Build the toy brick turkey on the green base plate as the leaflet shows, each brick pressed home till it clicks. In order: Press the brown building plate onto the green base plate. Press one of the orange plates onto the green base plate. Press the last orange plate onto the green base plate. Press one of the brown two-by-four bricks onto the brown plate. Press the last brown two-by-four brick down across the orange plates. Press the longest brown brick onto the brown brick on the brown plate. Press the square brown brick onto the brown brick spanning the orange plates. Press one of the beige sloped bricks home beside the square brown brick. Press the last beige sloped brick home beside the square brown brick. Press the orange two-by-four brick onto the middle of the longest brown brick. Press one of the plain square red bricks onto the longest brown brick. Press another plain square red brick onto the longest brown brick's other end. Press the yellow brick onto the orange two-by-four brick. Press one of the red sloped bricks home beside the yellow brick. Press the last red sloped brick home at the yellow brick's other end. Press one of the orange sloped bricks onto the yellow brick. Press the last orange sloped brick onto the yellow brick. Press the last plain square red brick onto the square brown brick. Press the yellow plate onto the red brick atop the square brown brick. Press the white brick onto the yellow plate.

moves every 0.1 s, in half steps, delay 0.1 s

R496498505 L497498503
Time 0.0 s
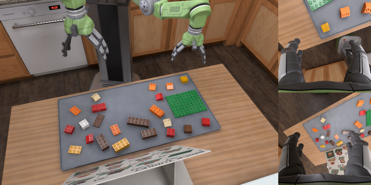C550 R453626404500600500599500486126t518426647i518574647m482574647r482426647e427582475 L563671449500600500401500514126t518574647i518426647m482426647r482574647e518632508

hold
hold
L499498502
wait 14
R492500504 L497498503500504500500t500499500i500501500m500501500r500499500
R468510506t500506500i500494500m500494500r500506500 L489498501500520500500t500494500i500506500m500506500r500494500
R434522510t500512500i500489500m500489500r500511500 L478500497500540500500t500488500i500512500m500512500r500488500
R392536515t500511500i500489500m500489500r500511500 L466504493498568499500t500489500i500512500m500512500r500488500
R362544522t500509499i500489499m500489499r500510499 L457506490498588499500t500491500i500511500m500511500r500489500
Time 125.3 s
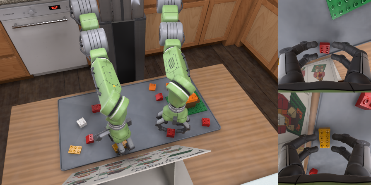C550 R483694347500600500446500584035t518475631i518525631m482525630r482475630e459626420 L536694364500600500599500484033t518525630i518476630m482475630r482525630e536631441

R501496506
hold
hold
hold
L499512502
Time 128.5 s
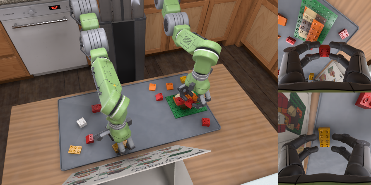C550 R484694347500600500446500584035t518475631i518525631m482525630r482475630e459626421 L560676388500600498564499423021t518518631i518482631m482480631r482520632e544631463

L558510562503552500500m500504499
L537512541503532500500r500496498
L517506518501516498500m500504498
L505502506501506498500
Lm500505498
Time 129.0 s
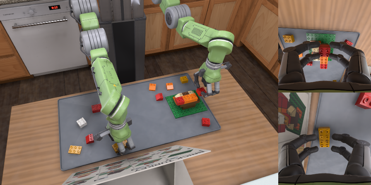C550 R484694347500600500446500584035t518475631i518525631m482525630r482475630e459626420 L574678402500600499529500404022t518519631i518481631m482480632r482520632e547630473

Lm500505497r500495497
L498502503
L496516502m500506497
L494528501m500506497r500494497
L494528501
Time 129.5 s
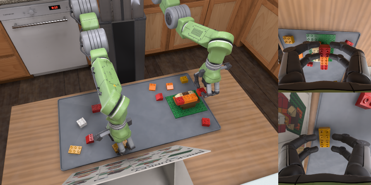C550 R484694347500600500446500584035t518475631i518525631m482525630r482475630e459626421 L574679402500600500528500404022t518519631i518481631m482480631r482521631e547630473

L494518501
L494512501m500507497
L496508502m500507496r500493496
L498506503
hold
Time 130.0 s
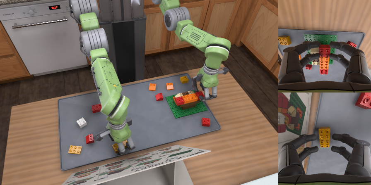C550 R484694347500600500446500584035t518475631i518525631m482525630r482475630e459626421 L573684401500600500528500404022t518519631i518481631m482480631r482521631e546633473

Lm500508496r500492496
hold
R499500502 L500502503r500491497
R499506502 L500510503
R499514502 L499518502m500509496r500490496
R499516502 L499522502
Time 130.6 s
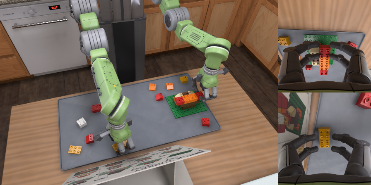C550 R484695347500600500446500584035t518475631i518525631m482525630r482475630e459626420 L573685402500600500528500404022t518519631i518481631m482480630r482521631e546633474

R499514502 L498522503
R499510502 L499522504
R500508500 L499518504m500511499r500489498
L498510503
L498500503m500512500r500488499
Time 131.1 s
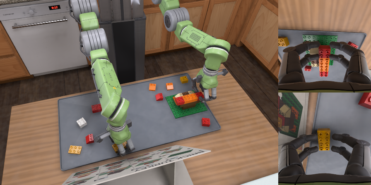C550 R483698347500600500446500584035t518475631i518525631m482525630r482475630e459626420 L573686401499600499528499404022t518519631i518481631m482479628r482521629e547634473

hold
R499498502 Lm500512498
Lr500488497
L499506504m500513497
Rt500504500i500497500m500498500r500502500 Lt500503500i500497500m500509497r500491497
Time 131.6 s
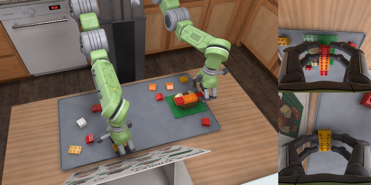C550 R483698347500600500446500584035t518475631i518525631m482525630r482475630e459626420 L573685401499600499528500404022t518519631i518481631m482480632r482520632e546633473

R499500502t500506500i500495500m500495500r500505500 L499506502t500509500i500492500m500503497r500497497
R499502502i500495500 L499504502t500512501i500489500m500498497r500502497
Rt500503500i500496500m500496500r500505500 Lt500509501m500496497r500504497
Rt500500499i500496498m500497499r500503499 Lm500494498r500505498
R499500504t500501498i500494497m500495498r500504498 L499500502t500501500m500493501r500506500
